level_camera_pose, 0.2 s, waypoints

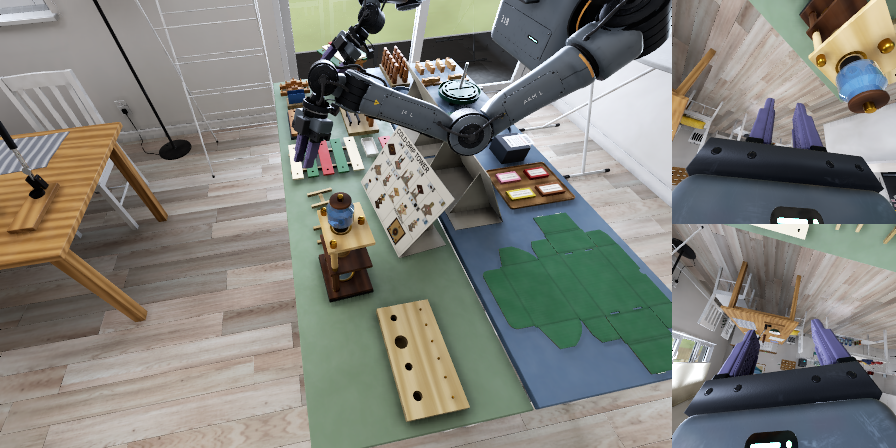R -46 507 1088, -70 71 -10, 42 29 -86, 74. L -104 535 649, -30 90 -31, 70 -1 -71, 28. Base. Camera 974, -3 78 62, 100 3 0
R488627522430571490542529414074 L474634412470590469570499429028 B500500500

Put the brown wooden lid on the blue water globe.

done
